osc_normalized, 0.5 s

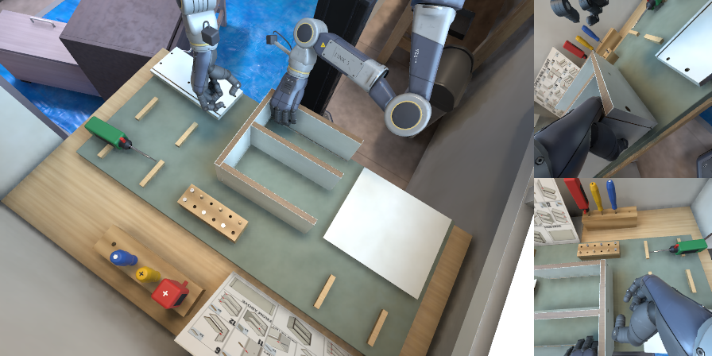R 443 -42 202, -25 62 -74, 81 -29 -52, 13, tips 17 27 107, 17 67 108, 6 43 74, -10 40 66, -21 39 60. L 321 56 68, -1 18 -98, -100 3 2, 10, tips 5 -31 123, 20 -56 125, 5 -56 124, -13 -55 121, -28 -54 109. Base. Camera 786 240 840, -33 -14 -93, -55 83 7

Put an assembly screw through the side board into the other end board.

[0.361, 0.042, 0.029, -0.186, -0.263, 0.455, 0.75, 0.002, 0.003, 0.001, 0.003, -0.019, 0.004, 0.000, 0.006, 0.000, 0.000, 0.000, -0.006, -0.002, 0.000, -0.006, 0.000, 0.000, 0.000, 0.000, 0.000, 0.000, 1.00, 0.000, 0.000, 0.000, 0.000, 0.000, 0.000, 0.000, 0.000, 0.000, 0.000, 0.000, 0.000, 0.000, 0.000, 0.000, 0.000, 0.000, 0.000]
